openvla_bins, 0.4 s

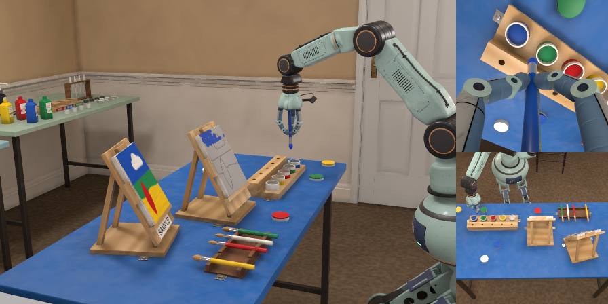R 234 -77 2014, 3 95 30, -32 29 -90, 6, tips 0 -11 145, 9 6 144, -9 6 145. Base. Camera 608, -1 -97 -25

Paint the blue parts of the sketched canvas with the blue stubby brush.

98 108 72 163 85 116 20 128 128 128 128 128 128 128 128 128 128 128 128
